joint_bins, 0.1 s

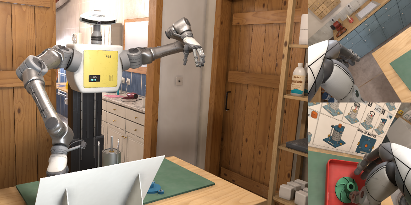R joints 72 53 -110 56 -114 31 -102, 739 -450 74, 0 0 -100, 86 -52 0, 35, tips 14 25 134, 25 77 135, 6 76 135, -11 45 64. L joints 69 97 -40 136 87 -80 61, 522 339 553, 0 0 -100, -100 0 0, 104, tips 9 10 133, 25 -112 135, 7 -113 135, -11 -113 131. Torso joints 928. Base. Camera 1878 -830 626, -81 56 -16, 56 83 4

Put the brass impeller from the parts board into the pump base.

136 133 127 145 121 138 139 100 128 128 128 128 128 128 128 128 128 128 127 129 128 128 128 128 128 128 128 255 128 128 128 128 128 128 128 128 128 128 128 128 128 128 128 128
